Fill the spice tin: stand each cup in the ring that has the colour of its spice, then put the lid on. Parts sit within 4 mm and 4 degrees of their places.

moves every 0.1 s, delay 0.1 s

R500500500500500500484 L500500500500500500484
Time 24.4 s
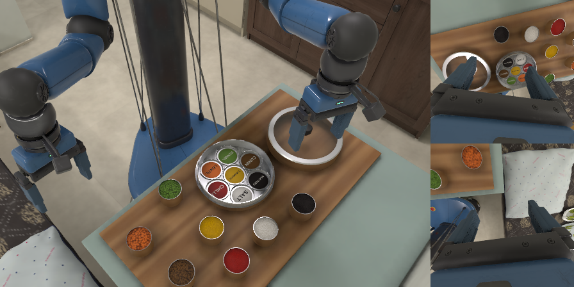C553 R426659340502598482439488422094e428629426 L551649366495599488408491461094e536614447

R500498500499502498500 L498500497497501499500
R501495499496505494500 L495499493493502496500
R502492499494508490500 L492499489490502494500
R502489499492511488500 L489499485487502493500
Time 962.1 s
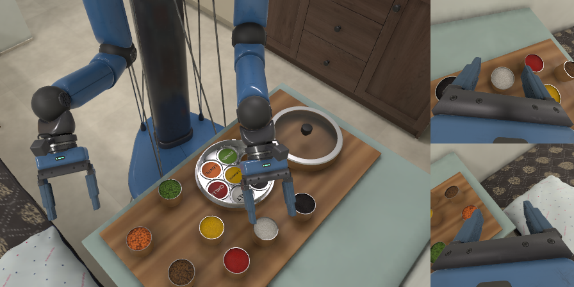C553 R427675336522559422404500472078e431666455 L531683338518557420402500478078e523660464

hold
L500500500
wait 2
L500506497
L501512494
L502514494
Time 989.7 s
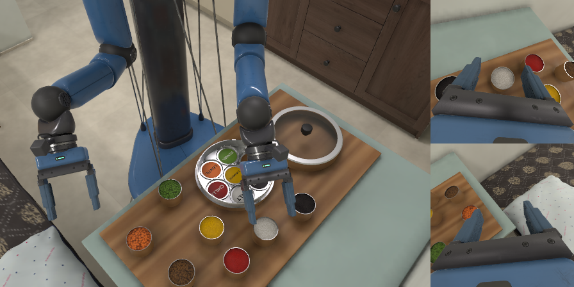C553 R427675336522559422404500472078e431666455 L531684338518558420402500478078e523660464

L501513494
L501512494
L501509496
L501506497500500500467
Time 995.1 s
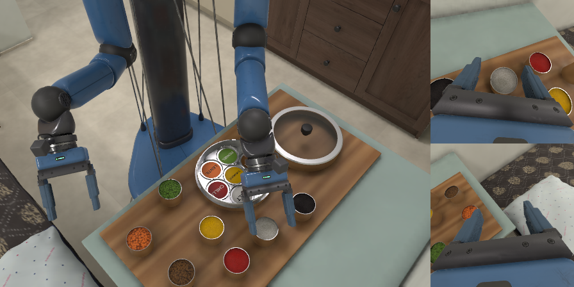C553 R427675336522559422404500472078e431666455 L532690335518558420403500478078e523659461

L500502499
hold
hold
hold
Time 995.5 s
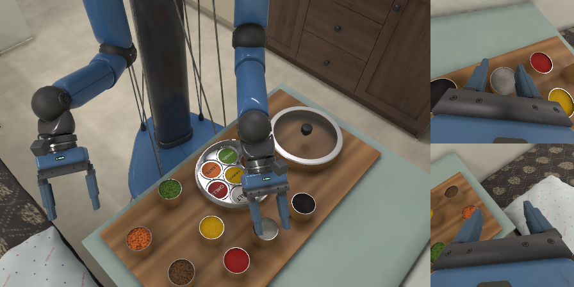C553 R427675336522559422404500472078e431666455 L532691334518557420403500478045e523659461

hold
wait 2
L500492500
L500484501500500500533
L499478504
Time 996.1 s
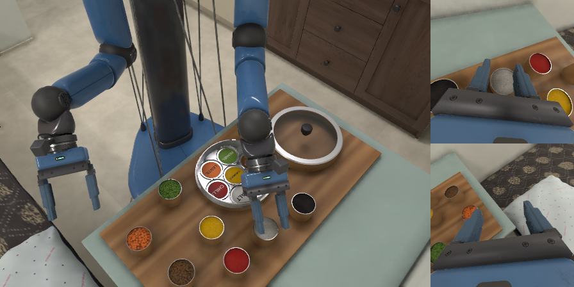C553 R427675336522559422404500472078e431666455 L532689334518557420402500478045e523659461

L498479508
L498489508
L499501506
L500504503
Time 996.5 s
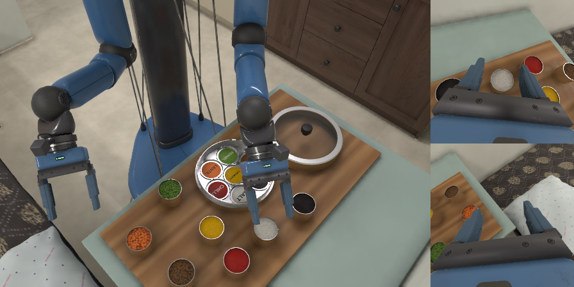C553 R427675336522559422404500472078e431666455 L531683337518557420402500478073e523659463

L500502501
hold
hold
L500506498
L501512495
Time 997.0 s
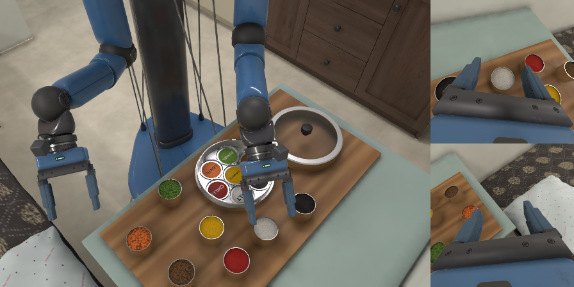C553 R427675336522559422404500472078e431666455 L531684338518557420403500478078e523660464

L502514493
L501512494
L500509496
L500506498500500500467
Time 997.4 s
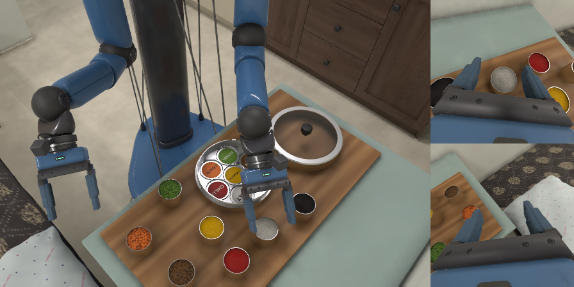C553 R427675336522559422404500472078e431666455 L532689335518557420403500478078e523659462

L501503499
L501502499
hold
hold
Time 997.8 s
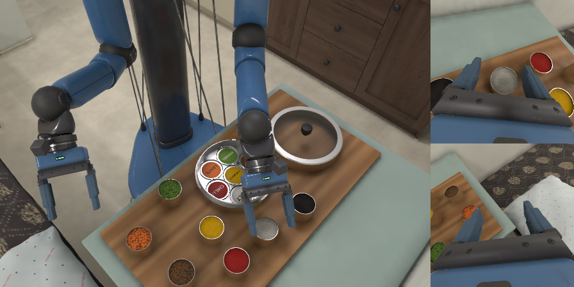C553 R427675336522559422404500472078e431666455 L532691334518557420403500478074e523659461

hold
hold
hold
hold
L500492501
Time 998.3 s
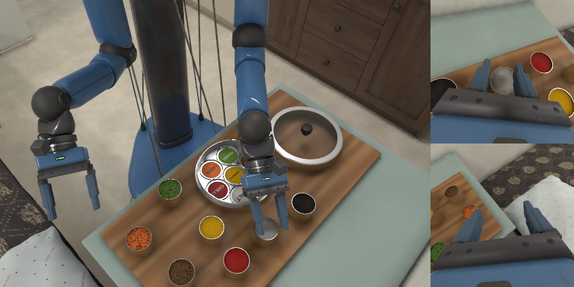C553 R427675336522559422404500472078e431666455 L532691334518557420403500478045e523659461

L499484501500500500533
L499478504
L498478507
L498489508
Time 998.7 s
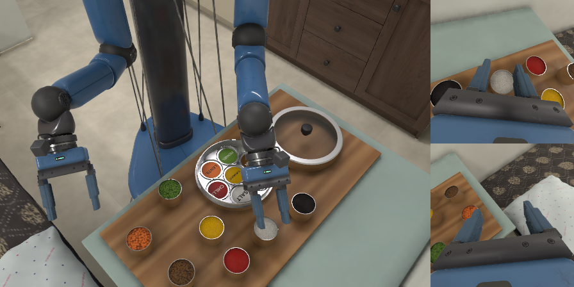C553 R427675336522559422404500472078e431666455 L532684336518557420403500478045e523659462

L499501506
L500504503
hold
hold
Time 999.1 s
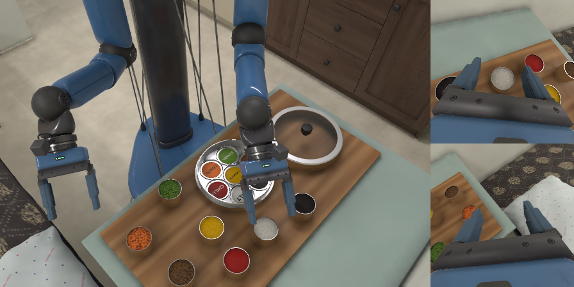C553 R427675336522559422404500472078e431666455 L531683338518557420403500478078e523660464

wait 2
L501506498
L501513495
L501514494
L501512494
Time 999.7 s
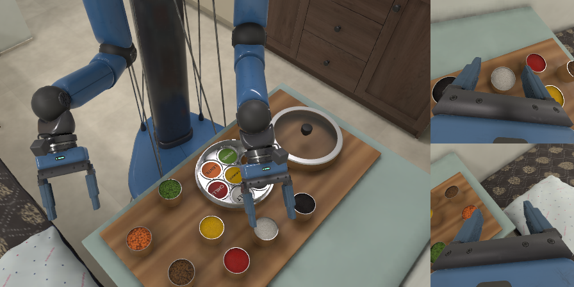C553 R427675336522559422404500472078e431666455 L531686337518557420403500478078e523660463

L501509496
L501506497500500500467
L500503499
L500501499
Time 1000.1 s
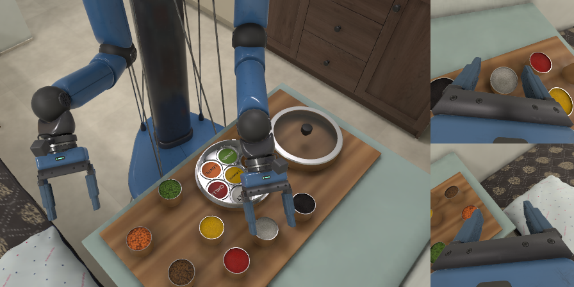C553 R427675336522559422404500472078e431666455 L532691335518557420403500478078e523659461

L500501500
hold
hold
hold
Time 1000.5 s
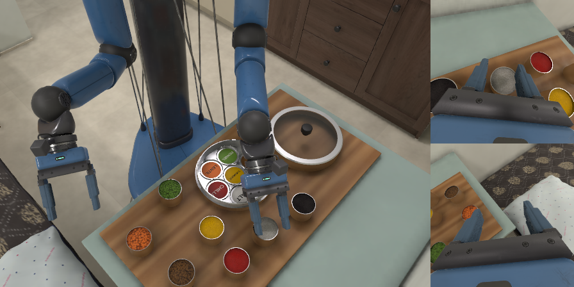C553 R427675336522559422404500472078e431666455 L532691334518557420403500478046e523659461

hold
hold
L500492500
L500484501500500500533
L499478504
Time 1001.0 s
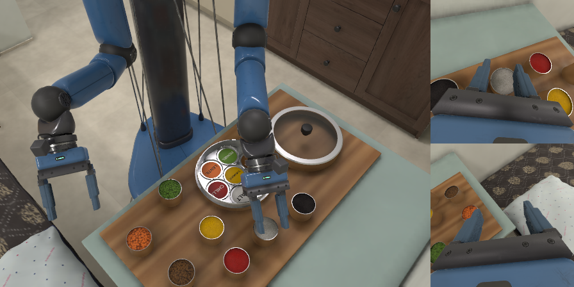C553 R427675336522559422404500472078e431666455 L532689334518557420403500478045e523659461

L498478507
L498489508
L499501506
L500504503
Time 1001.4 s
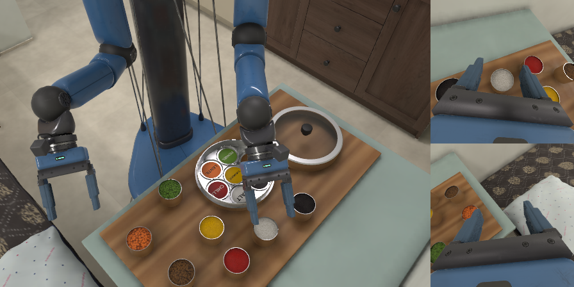C553 R427675336522559422404500472078e431666455 L531683337518558420403500478077e523659463

L500502501
hold
hold
L500506497
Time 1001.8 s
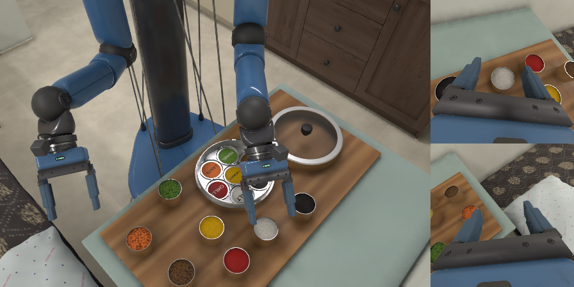C553 R427675336522559422404500472078e431666455 L531684338518557420403500478078e523660464

L501512495
L501514494
L501512494
L501509496
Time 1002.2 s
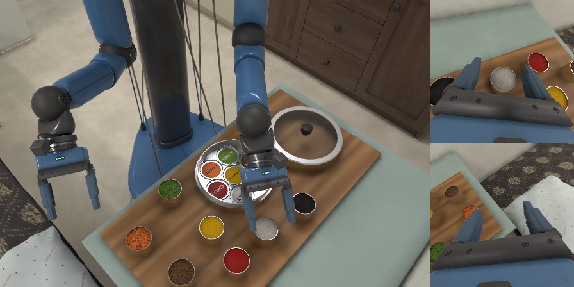C553 R427675336522559422404500472078e431666455 L532689336519558420403501478078e523659463

L501506497500500501467
hold
L500501500
L500501500
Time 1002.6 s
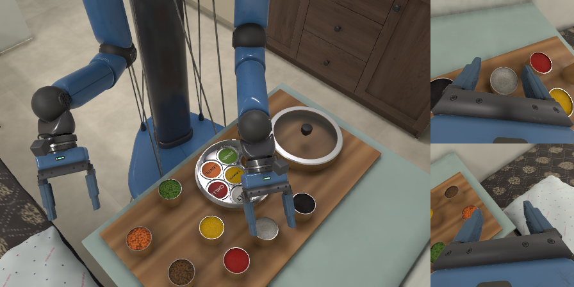C553 R427675336522559422404500472078e431666455 L532691335518558420403500478077e523659461

hold
hold
hold
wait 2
L500492500
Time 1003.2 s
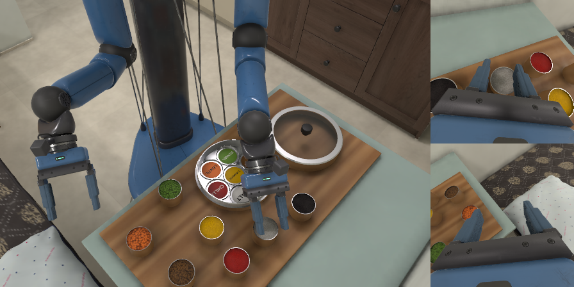C553 R427675336522559422404500472078e431666455 L532691334518558420403500478045e523659461

L499484501500500500533
L499478504
L499478508
L499489508
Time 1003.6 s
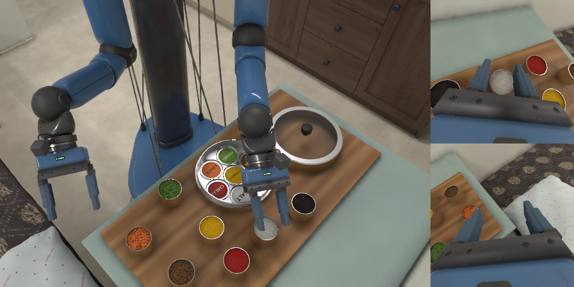C553 R427675336522559422404500472078e431666455 L532687335518558420403500478045e523659462

L498501506
L499504503
L500502501
hold
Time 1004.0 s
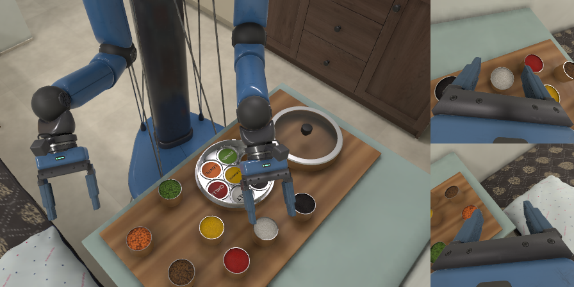C553 R427675336522559422404500472078e431666455 L531683338518558420403500478078e523660464

hold
L501506498
L501512495
L501514493
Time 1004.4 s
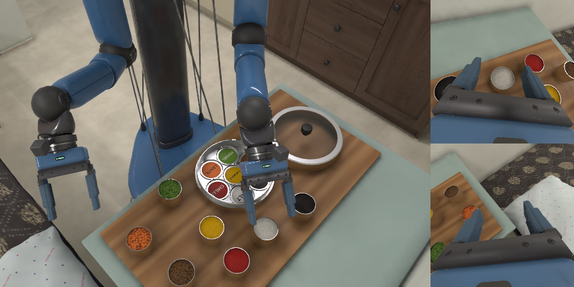C553 R427675336522559422404500472078e431666455 L531685338518558420403500478078e523660464

L501513494
L501509496
L501505498500500500467
L500503499
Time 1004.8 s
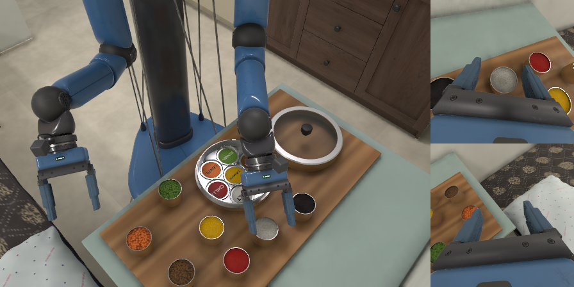C553 R427675336522559422404500472078e431666455 L532690335518558420403500478078e523659462

L500502499
hold
L500500500
hold
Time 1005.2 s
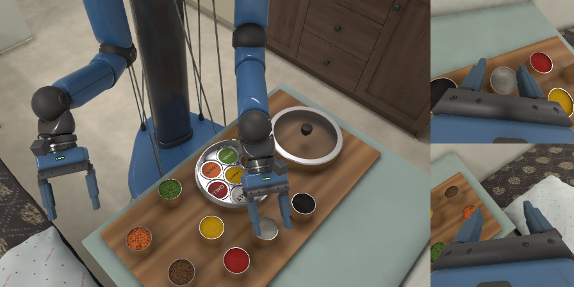C553 R427675336522559422404500472078e431666455 L532691334518558420403500478053e523659461

hold
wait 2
L500492500
L500484501500500500533
L499478504
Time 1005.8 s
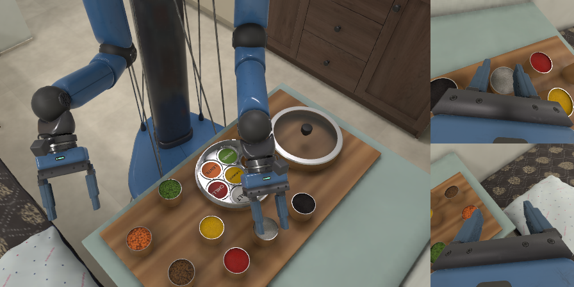C553 R427675336522559422404500472078e431666455 L532690335518558420403500478045e523659461

L498478508
L498489508
L499501506
L500504503
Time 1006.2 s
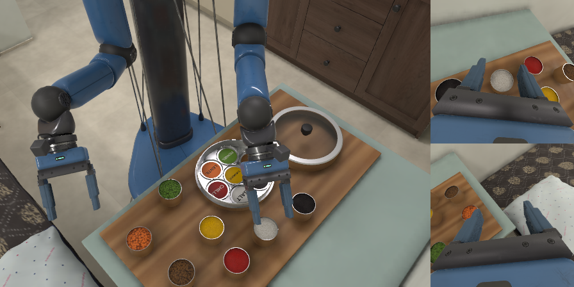C553 R427675336522559422404500472078e431666455 L531682337518558420403500478069e523659463

L500502501
hold
hold
L501506498
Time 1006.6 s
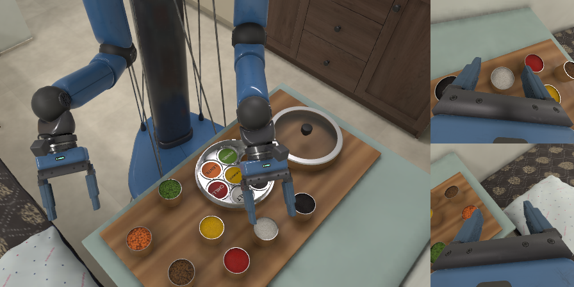C553 R427675336522559422404500472078e431666455 L531684338518558420403500478078e523660464

L501513495
L501514493
L501512494
L501509496
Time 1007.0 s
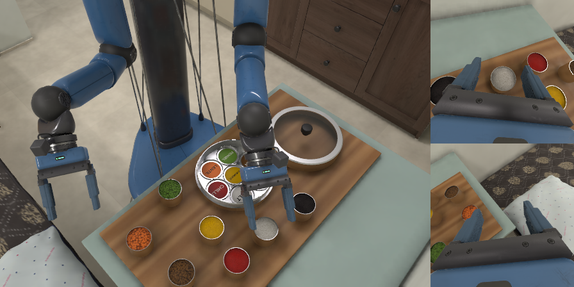C553 R427675336522559422404500472078e431666455 L532688336518558420403500478078e523659463

L501506497500500500467
L500503498
L500502499
hold
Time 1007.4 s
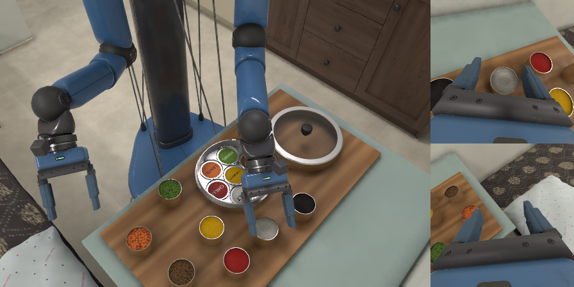C553 R427675336522559422404500472078e431666455 L532691334518558421403500478078e523659461

hold
hold
hold
hold
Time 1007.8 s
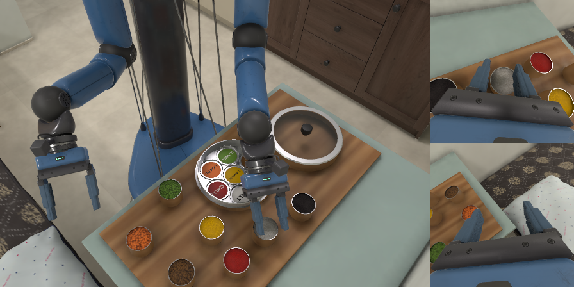C553 R427675336522559422404500472078e431666455 L532691334518558420403500478045e523659461

hold
L500492501
L500484501500500500533
L499478504
L498478507
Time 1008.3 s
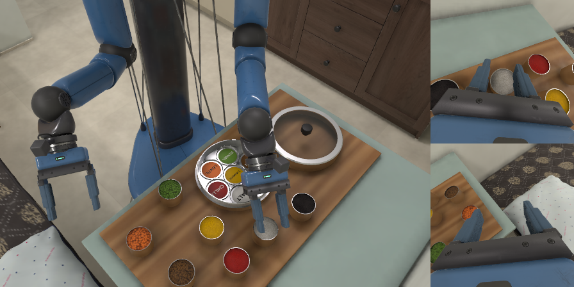C553 R427675336522559422404500472078e431666455 L532688335518558421403500478045e523659461

L498489508
L499501507
L500504504
hold
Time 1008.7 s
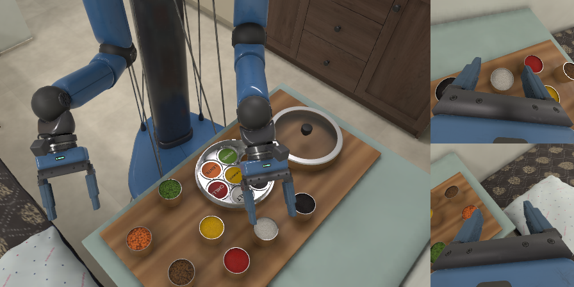C553 R427675336522559422404500472078e431666455 L531683338518558421403500478078e523660464

hold
L500507497
L501513494
L502513493
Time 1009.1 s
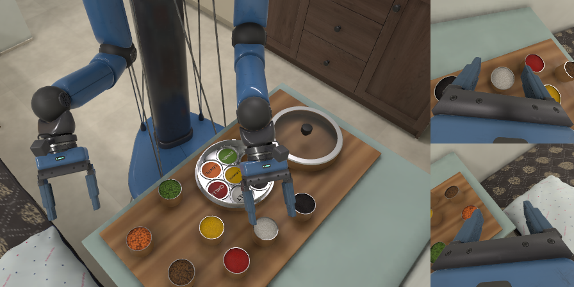C553 R427675336522559422404500472078e431666455 L531685337518558421403500478078e523660464

L501512494
L501509496
L500506498500501500467
L500503499
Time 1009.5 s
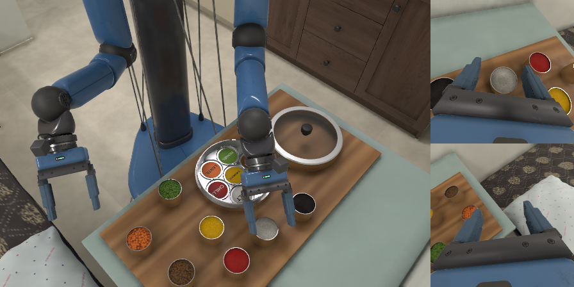C553 R427675336522559422404500472078e431666455 L532690335518558420403500478078e523659461

L500502499500500500500
hold
hold
hold
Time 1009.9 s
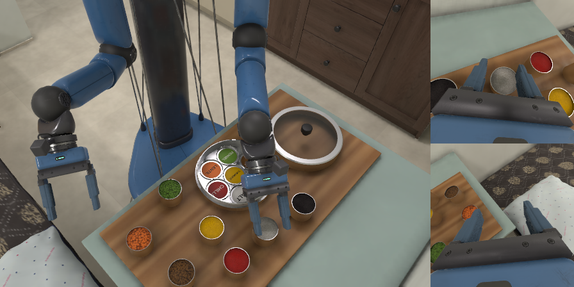C553 R427675336522559422404500472078e431666455 L532691334518558420402500478048e523659461

hold
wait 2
L500492500
L500484501500500500533
L499478505
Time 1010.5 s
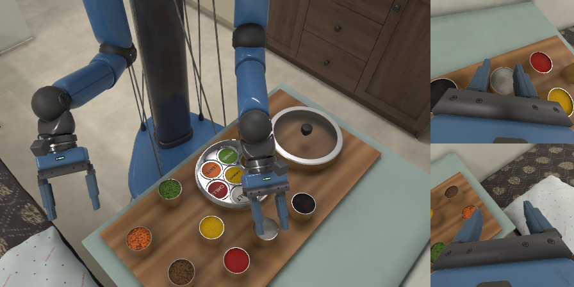C553 R427675336522559422404500472078e431666455 L532690334518558420402500478045e523659461

L499478508
L499489508
L499501506
L499504503
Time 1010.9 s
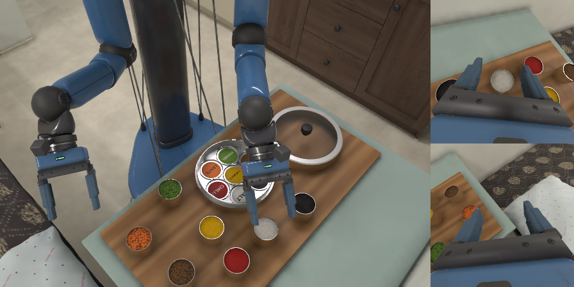C553 R427675336522559422404500472078e431666455 L532682337518558420402500478078e523659463

hold
hold
hold
L500506498
